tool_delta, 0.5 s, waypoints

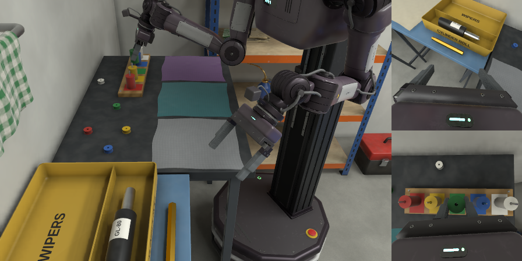R -243 535 1257, -43 90 -5, -12 0 99, 35. L 79 489 572, -63 71 -32, -45 0 89, 110. Base. Camera 1422, 1 58 81, 100 -1 0

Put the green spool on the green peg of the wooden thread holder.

R486500530500500500497 L500500500 B500501500
